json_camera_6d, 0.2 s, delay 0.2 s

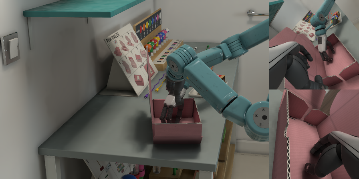R 145 127 1677, 1 95 30, -68 23 -70, 31, tips 15 26 123, 21 70 125, 4 73 125. L 129 32 1460, -1 87 50, 18 49 -85, 29, tips 16 -17 107, 16 -77 108, 6 -44 74. Base. Camera 653, -3 -95 -30
{"right": {"position": [0.145, 0.127, 1.677], "rotation": [0.735, 0.196, -0.649, -0.678, 0.229, -0.699], "gripper": 0.031, "thumb": [0.015, 0.026, 0.123], "index": [0.021, 0.070, 0.125], "middle": [0.004, 0.073, 0.125]}, "left": {"position": [0.129, 0.032, 1.460], "rotation": [0.983, -0.084, 0.161, 0.182, 0.489, -0.853], "gripper": 0.029, "thumb": [0.016, -0.017, 0.107], "index": [0.016, -0.077, 0.108], "middle": [0.006, -0.044, 0.074]}, "base": [0.000, 0.000, 0.000]}

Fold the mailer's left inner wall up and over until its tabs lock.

{"right": {"position": [0.150, 0.137, 1.683], "rotation": [0.735, 0.190, -0.651, -0.677, 0.247, -0.693], "gripper": 0.050, "thumb": [0.015, 0.011, 0.126], "index": [0.022, 0.079, 0.126], "middle": [0.005, 0.074, 0.125]}, "left": {"position": [0.128, 0.033, 1.461], "rotation": [0.983, -0.085, 0.161, 0.182, 0.488, -0.854], "gripper": 0.031, "thumb": [0.016, -0.015, 0.111], "index": [0.015, -0.080, 0.114], "middle": [0.006, -0.043, 0.079]}, "base": [0.000, 0.000, 0.000]}
